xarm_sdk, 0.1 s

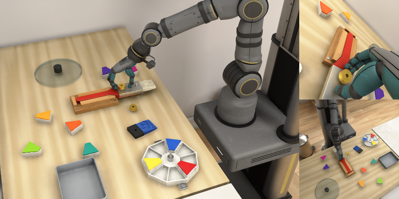R 432 -151 47, -2 1 -100, 95 -30 -2, 37, tips 12 15 104, 18 64 106, 3 64 105. Base. Camera 716 878 843, -27 -73 -63, -94 35 0
arm.set_servo_cartesian([432.2, -150.6, 46.9, -179.0, -0.1, 72.7])
arm.set_gripper_position(385)
arm.move_thumb(12.3, 14.9, 104.2)
arm.move_index(18.0, 64.4, 105.6)
arm.move_middle(3.5, 63.6, 105.3)
base.move(0.0, 0.0, 0.0)

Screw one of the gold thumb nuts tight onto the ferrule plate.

arm.set_servo_cartesian([433.7, -151.4, 47.9, -179.5, -0.2, 98.5])
arm.set_gripper_position(389)
arm.move_thumb(12.4, 14.8, 104.2)
arm.move_index(18.0, 64.1, 105.6)
arm.move_middle(3.5, 62.9, 104.9)
base.move(0.1, -0.2, 0.0)
